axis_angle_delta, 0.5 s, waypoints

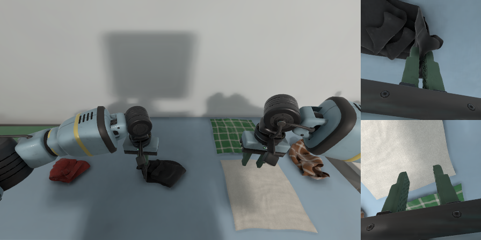R 451 -239 933, -1 -1 -100, 16 99 -1, 36. L 499 144 867, 0 9 -100, 1 100 9, 7. Base. Head 0 40. Camera 192 0 1336, 77 0 -64, 0 -100 0

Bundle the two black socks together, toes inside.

right position: 0.0 0.0 0.0
left position: -0.1 -5.7 1.0; rotation: 1.00 0.00 -0.04 8.8; gripper: 0.8
base: 0.0 0.0 0.0
